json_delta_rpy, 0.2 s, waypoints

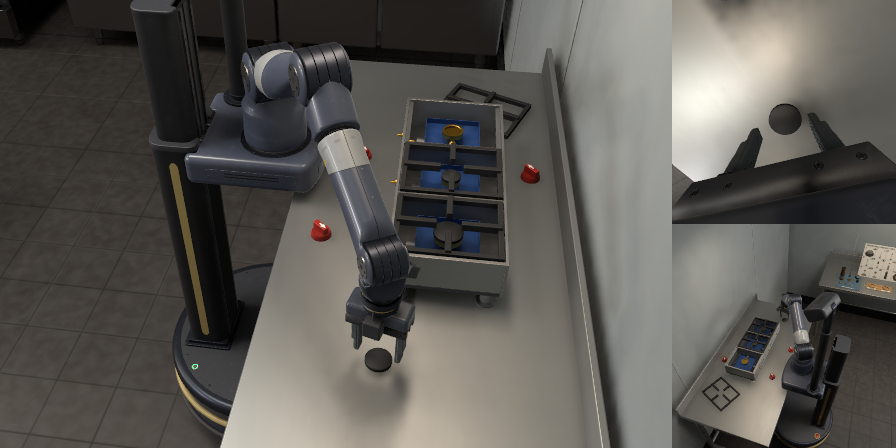R 357 -530 43, 0 0 -100, 97 -25 0, 67. Base. Camera 410 -1354 1095, -11 73 -67, 99 15 0

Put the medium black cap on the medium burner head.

{"arm": {"position": {"x": 0.5, "y": 0.2, "z": -18.4}}, "base": {"forward": -0.2, "left": 0.0, "turn_left": 0.0}}
